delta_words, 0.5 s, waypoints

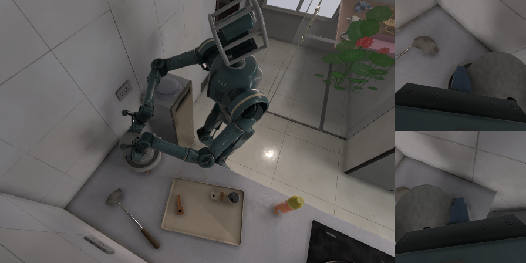R -399 916 568, -62 78 -9, -19 -3 98, 0. L -372 923 403, -62 78 -9, -11 2 99, 0. Base. Camera 1101, 0 85 52, 100 0 0

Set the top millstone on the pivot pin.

R right 4 up 9 near 39 tipnear 2 ccw 22 L right 30 up 12 away 32 tipaway 2 ccw 16 tipleft 2 B500500500
